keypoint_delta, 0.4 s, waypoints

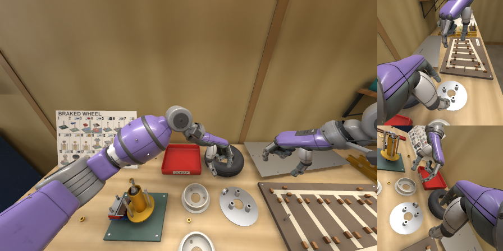R 274 304 254, 0 100 0, -70 0 72, 40, tips 15 9 124, 15 84 125, 6 44 74, -10 40 66. L 109 344 272, 21 89 -40, -88 -1 -48, 28, tips 15 -17 124, 15 -77 125, 6 -43 75, -10 -40 66. Base. Head 1 33. Camera 1372, 0 54 84, 100 0 0

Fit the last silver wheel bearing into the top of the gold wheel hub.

R500500500t500500500i500500501m500500500r500500499 L546628540500493489509492490t500500500i500500500m500500500r500500499 B500500500 E501499
